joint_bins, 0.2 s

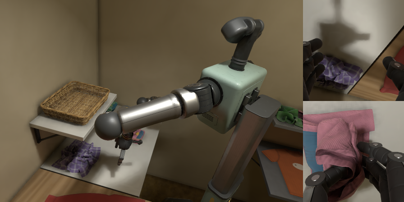R joints 28 -11 -34 59 -24 -73 28, 570 97 877, 18 12 -98, 83 52 22, 1, tips 0 -7 144, 23 14 146, 0 11 150, -23 14 146. L joints 63 70 -99 122 -62 -37 97, 373 357 947, 17 12 -98, -77 63 -6, 95, tips 0 57 145, 23 -55 146, 0 -55 146, -23 -55 146. Torso joints 927. Base. Camera -250 872 1833, 56 -64 -53, -69 -71 13

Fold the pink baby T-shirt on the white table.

132 126 130 123 126 129 125 0 128 128 128 128 128 128 128 128 128 128 128 128 128 128 128 128 128 128 128 193 128 128 128 128 128 128 128 128 128 128 128 128 128 128 128 128
